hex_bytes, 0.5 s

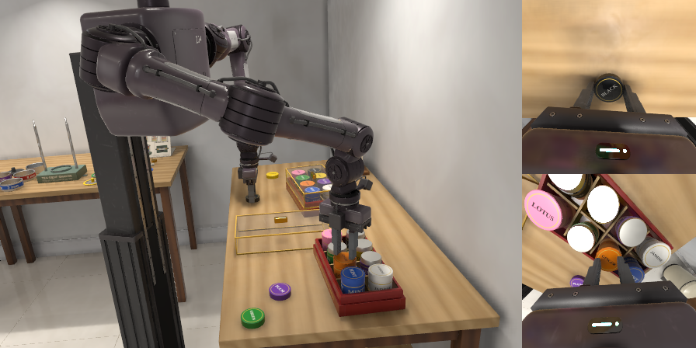R 162 514 868, 0 100 -1, 76 0 -65, 30. L -75 593 1440, 0 100 0, -5 0 -100, 53. Base. Camera 613, -2 33 94, 100 7 0

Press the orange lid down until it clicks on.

7FB7F68E07FC8067FFBB2AFBC155FA7FC7FD99E9C6800800800
